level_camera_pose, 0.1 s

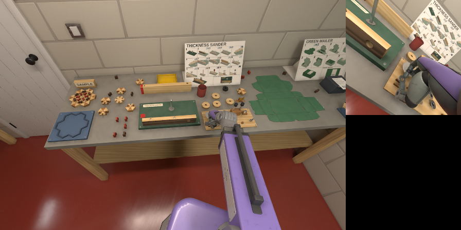R 230 799 543, 0 100 0, -9 0 100, 0, tips 18 33 104, 19 62 104, 7 32 71, -8 28 66, -17 31 57. Base. Camera 829, 0 80 60, 100 0 0
R557700386500600500491500600000t500500500i500500500m500500500r500500500l500500500 B500500500

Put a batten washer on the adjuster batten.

R552690388t500502498i501495498m500500499r500500498l501500500
